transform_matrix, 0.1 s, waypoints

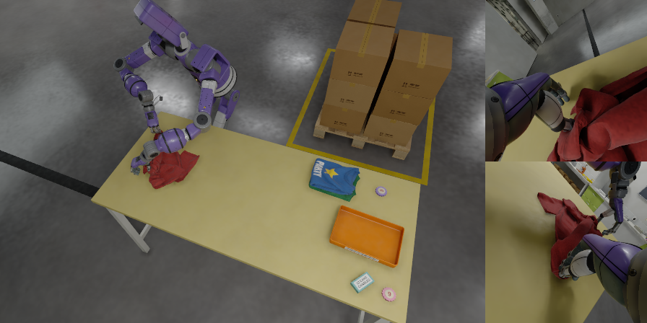R 400 12 28, 0 0 -100, 55 83 0, 0, tips 18 41 126, 23 52 126, 7 47 125, -12 47 122. L 641 195 43, 0 0 -100, -69 73 0, 40, tips 15 -19 124, 21 -75 125, 4 -74 126, -12 -75 122. Base. Camera 940 1331 1432, -41 -44 -80, -68 73 -5
right matrix: -0.833 0.553 -0.002 0.400 0.553 0.833 -0.004 0.012 -0.001 -0.004 -1.000 0.028; gripper: 0.000; thumb: 0.018 0.041 0.126; index: 0.023 0.052 0.126; middle: 0.007 0.047 0.125; ring: -0.012 0.047 0.122
left matrix: -0.728 -0.686 0.001 0.641 -0.686 0.728 -0.002 0.195 0.000 -0.002 -1.000 0.043; gripper: 0.040; thumb: 0.015 -0.019 0.124; index: 0.021 -0.075 0.125; middle: 0.004 -0.074 0.126; ring: -0.012 -0.075 0.122
base: 0.000 0.000 0.000

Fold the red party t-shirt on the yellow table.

right matrix: -0.836 0.548 0.004 0.399 0.548 0.836 -0.003 0.012 -0.005 0.000 -1.000 0.028; thumb: 0.019 0.080 0.107; index: 0.018 0.029 0.115; middle: 0.005 0.037 0.120
left matrix: -0.725 -0.688 0.005 0.645 -0.688 0.725 -0.001 0.195 -0.003 -0.004 -1.000 0.072; index: 0.021 -0.074 0.125; ring: -0.012 -0.074 0.122
base: 0.000 0.000 -0.001
